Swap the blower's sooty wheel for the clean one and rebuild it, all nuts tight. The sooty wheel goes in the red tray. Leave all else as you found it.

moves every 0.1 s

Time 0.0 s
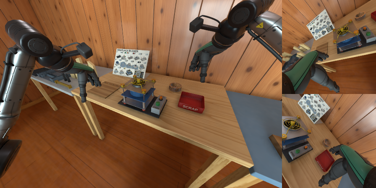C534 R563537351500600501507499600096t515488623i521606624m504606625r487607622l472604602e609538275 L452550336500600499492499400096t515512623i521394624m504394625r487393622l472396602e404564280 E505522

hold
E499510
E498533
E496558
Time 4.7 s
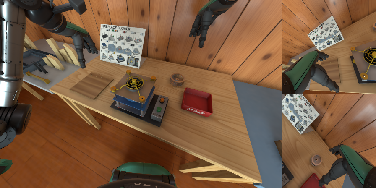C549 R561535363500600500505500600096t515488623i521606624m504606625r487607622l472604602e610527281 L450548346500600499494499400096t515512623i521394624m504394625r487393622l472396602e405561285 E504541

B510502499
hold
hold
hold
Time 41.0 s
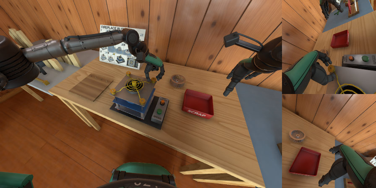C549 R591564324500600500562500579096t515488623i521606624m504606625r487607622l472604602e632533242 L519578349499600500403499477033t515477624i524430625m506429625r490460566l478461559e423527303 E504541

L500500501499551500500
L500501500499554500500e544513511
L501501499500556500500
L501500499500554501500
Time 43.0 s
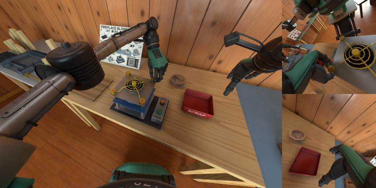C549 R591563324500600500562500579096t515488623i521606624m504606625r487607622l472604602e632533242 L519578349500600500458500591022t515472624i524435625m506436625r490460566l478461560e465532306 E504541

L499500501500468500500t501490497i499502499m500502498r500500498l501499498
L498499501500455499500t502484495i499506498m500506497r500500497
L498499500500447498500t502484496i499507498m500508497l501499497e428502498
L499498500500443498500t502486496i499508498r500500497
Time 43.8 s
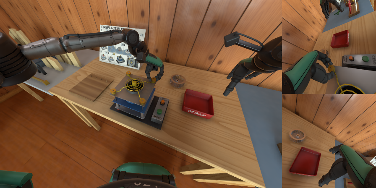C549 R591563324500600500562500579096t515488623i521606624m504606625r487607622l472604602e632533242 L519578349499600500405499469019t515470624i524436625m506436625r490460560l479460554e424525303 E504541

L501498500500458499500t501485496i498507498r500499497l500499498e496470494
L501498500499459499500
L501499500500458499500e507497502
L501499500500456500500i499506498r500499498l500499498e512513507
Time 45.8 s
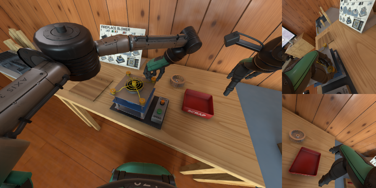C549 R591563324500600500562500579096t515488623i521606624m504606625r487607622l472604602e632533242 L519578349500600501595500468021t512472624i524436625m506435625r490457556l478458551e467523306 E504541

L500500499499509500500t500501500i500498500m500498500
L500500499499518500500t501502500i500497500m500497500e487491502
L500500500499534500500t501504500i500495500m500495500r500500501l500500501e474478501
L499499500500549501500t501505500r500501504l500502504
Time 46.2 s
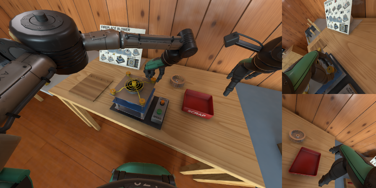C549 R591564324500600500562500579096t515488623i521606624m504606625r487607622l472604602e632533241 L519578349500600500576500435029t513475624i524432625m506431625r490457556l478458551e460519306 E504541

L499499499500556501500t501503500i500497500r500503505l500501503
L499500499500558500500t501501500i500498500r500502506l501502505
L499499499500558500500t501500500r500501503l501500503
L500499499500557500500r500500502l500500503
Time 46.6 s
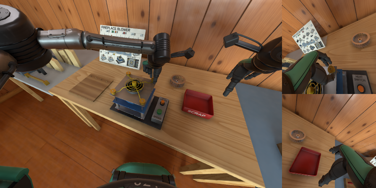C549 R591564324500600500562500579096t515488623i521606624m504606625r487607622l472604602e632533241 L519578349500600500510500401032t514477624i524430625m506430625r490460562l478460556e439516306 E504541

L500499500500556500500r500500502l500500502e456508492
L499499500500555500500
L499499501500550500500r500500502
L499499502500545499500r500500502l501500501
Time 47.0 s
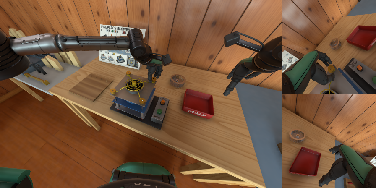C549 R591563324500600500562500579096t515488623i521606624m504606625r487607622l472604602e632533241 L519578349498600500429499429033t515477624i524430625m506430625r490460564l478460558e424520303 E504541

L500500501500543499500
L500500501499543499500e501518502
L500500501499544500500l500501501e510515505
L500500501499547500500
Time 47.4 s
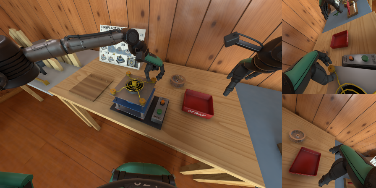C549 R591563324500600500562500579096t515488623i521606624m504606625r487607622l472604602e632532242 L519578349499600500401499487033t515477624i524430625m506430625r490460566l479461559e424527303 E504541

L500501500499551500500
L500500500500554500500e546512512
L501500500500557500500
L501499499500554501500
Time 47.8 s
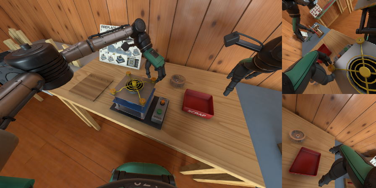C549 R591563324500600500562500579096t515488623i521606624m504606625r487607622l472604602e632533241 L519578349500600501417500555033t515477624i524430625m506430625r490460566l479461560e442533308 E504541

L501501498499548501500
L500501499500543502500
L500500498500529502500
L500499498500512502500
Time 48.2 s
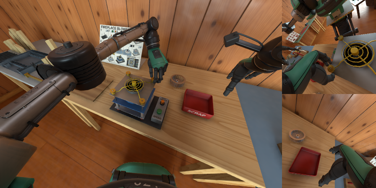C549 R591564324500600500562500579096t515488623i521606624m504606625r487607622l472604602e632533242 L519578349501600500463500593033t515477624i524430625m506430625r490460566l479461560e467531306 E504541

hold
hold
Lt500499500i500499500m500501500
L500499500t500495500i500503500m500504500
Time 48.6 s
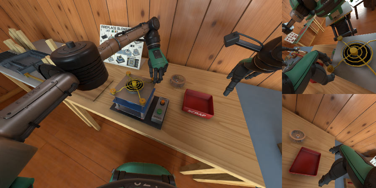C549 R591563324500600500562500579096t515488623i521606624m504606625r487607622l472604602e632533241 L519578349500600500465500594033t515477624i524430625m506430625r490460566l479461560e469531306 E504541

hold
L500499500500499500500t500495500m500505500
Lt500496500i500503500m500505500
L499500500500497500500t500496500i500503500m500505500
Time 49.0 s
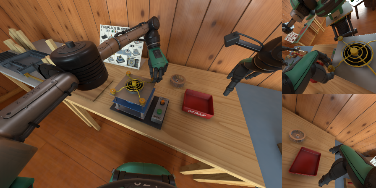C549 R591563324500600500562500579096t515488623i521606624m504606625r487607622l472604602e632533242 L519578349500600500463500593022t515471624i524434625m506435626r490460566l479461560e469531306 E504541

L500500500500491500500t500499500i500503501m500499500
L500500500500482500500t500501500i500503501e469501506
L499500501500468499500t500499499i500499500m500502499
L499500501500455499500t501492498i499502498m500506498r500500499l500499499e434504504
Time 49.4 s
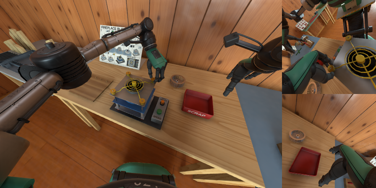C549 R591564324500600500562500579096t515488623i521606624m504606625r487607622l472604602e632533242 L519578349499600501433499574022t515471624i524434626m506435625r490460566l479461560e455532308 E504541

L499500501500446498500t502486496i499506497m500509497r500500497l501500497
L499499500500443498500t502483495i499509498m500509497
L500498500500446498500r500500497l501500497e448490489
L500497499500450498500r500500497l501500497e461475488
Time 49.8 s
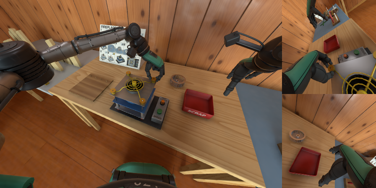C549 R591563324500600500562500579096t515488623i521606624m504606625r487607622l472604602e632533241 L519578349499600500400499503017t515469624i524435625m506437625r490460562l479461556e430531306 E504541

L501498499500453498500
L501498500500456498500r500500497l500500498
L501498500500458499500i498507498r500500497l500500498
L501498499500458499500
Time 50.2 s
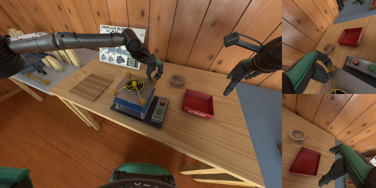C549 R591564324500600500562500579096t515488623i521606624m504606625r487607622l472604602e632533242 L519578349500600499415499448017t514469624i524435625m506438625r491460559l479461554e422519302 E504541

L502498500500458499500t503484495r500499498l500499498e507496502
L502498500500457500500e514510507
L502499501500451500500
L502499501500445500500r499499499l500499499
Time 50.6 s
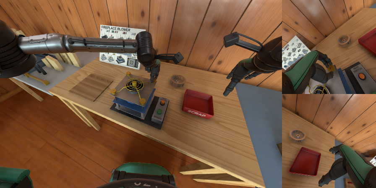C549 R591564324500600500562500579096t515488623i521606624m504606625r487607622l472604602e632533242 L519578349501600499475499403017t514470624i524436625m506438625r491459557l479460552e428519304 E504541

L502499501500443500500
L502499501500442501500e554495507
L502499502500441501500t505483495r500498499l500499499e558494503
L502499502500441501500
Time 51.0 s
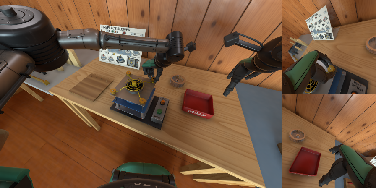C549 R591563324500600500562500579096t515488623i521606624m504606625r487607622l472604602e632533242 L519578349501600500557499418018t512470624i523437625m506438625r490458556l478459551e448517307 E504541

L501499502500442501500e554510497
L501499501499444500500
L501498501499463500500
L500497501499486501500t507482494i499505498
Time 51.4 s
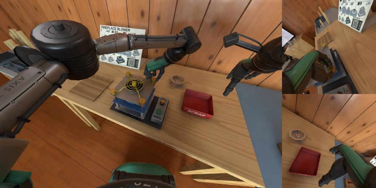C549 R591564324500600500562500579096t515488623i521606624m504606625r487607622l472604602e632533242 L520578349501600500595500468018t513469624i523436625m506437625r490457556l478458551e466522306 E504541

L500496501
L500495501
hold
hold
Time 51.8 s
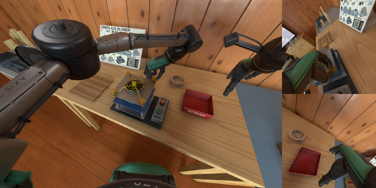C549 R591564324500600500562500579096t515488623i521606624m504606625r487607622l472604602e632533242 L520577349500600500595500468018t515469624i523434625m506438625r490457556l478458551e467522306 E504541

L499499502500499500500t503484495i499508498
hold
hold
L500492501499502500500
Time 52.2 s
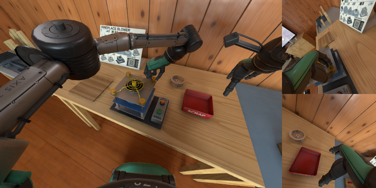C549 R591564324500600500562500579096t515488623i521606624m504606625r487607622l472604602e632533242 L520576349500600500595500469018t515469624i523435625m506438625r490457556l478458551e467522306 E504541

L499485501499504500500t504485496i500507498m500506498
L497478502500509501500t503486496i500506498m500505498
L493474503500515501500t501491498i500504499m500503499e485480500
L482475510500526500500t500492498e467471500
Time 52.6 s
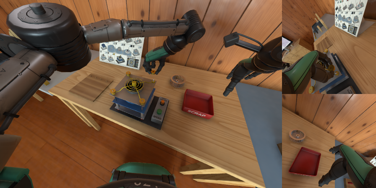C549 R591564324500600500562500579096t515488623i521606624m504606625r487607622l472604602e632533241 L518568350500600501590500457018t517469624i524434625m506438625r490457556l478458551e463516305 E504541

L470480517499536500500i499505499e447473499
L462487521500542500500t500490497e436483497
L460493523500544500500t500489497i499506499e429498494
L459498524500545501500i499506498m499504498
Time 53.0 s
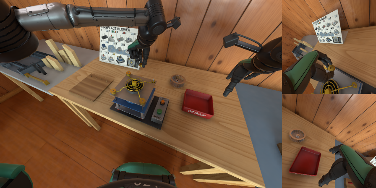C549 R591564324500600500562500579096t515488623i521606624m504606625r487607622l472604602e632533242 L504563359500600499550499414018t516469624i524434626m506437625r490457556l478458551e437509304 E504541

L459497525501545501500
L458499524500545500500
L458499524500544500500
L460500524500542500500
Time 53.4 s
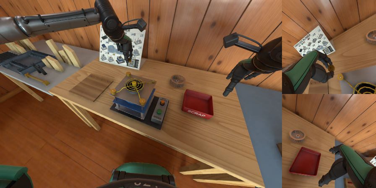C548 R591564324500600500562500579096t515488623i521606624m504606625r487607622l472604602e632533242 L484562370499600499477499403018t516468624i524434625m505438625r490457556l478458551e412516296 E504541

L462501524500540500500
L464504524500538499500
L464508523500537499500
L466516521501536500500e506517507
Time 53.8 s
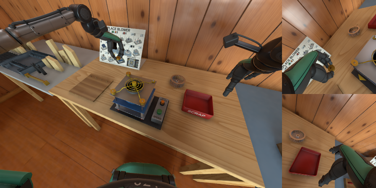C549 R591564324500600500562500579096t515488623i521606624m504606625r487607622l472604602e632533242 L468565380500600499428499430018t516468624i524434625m505438625r490457556l478458551e406525294 E504541

L469528518501533500500e513518511
L477540515500527500500t500489497i499506499
L488548508501515500500
L496553502501505500500
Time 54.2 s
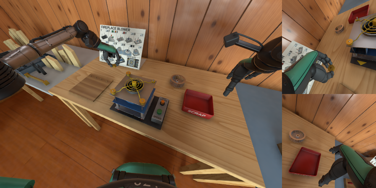C549 R591564324500600500562500579096t515488623i521606624m504606625r487607622l472604602e632533241 L460583385500600500410500456018t515468624i524434625m505437625r490457556l478458551e412533298 E504541

L498550500
L500546500t500493498i500504499m501502500e504517501
L500541500t500492498i500505499
L500536500t500493498
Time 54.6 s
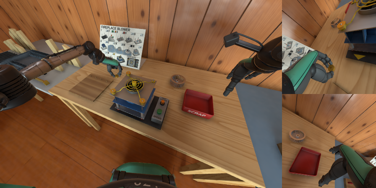C549 R591564324500600500562500579096t515488623i521606624m504606625r487607622l472604602e632533241 L460602385501600500410500456018t514468624i525434626m506436626r490457556l478458551e413542298 E504541

L500532500i499504499m500504498
L500527500
L500522500500500501500
L500517500
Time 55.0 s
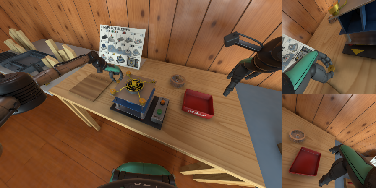C549 R591564324500600500562500579096t515488623i521606624m504606625r487607622l472604602e632533242 L460614385500600500410500456018t514469624i524434625m506437625r490457556l478458551e416547298 E504541

L501512500
L500507500
hold
L500501499
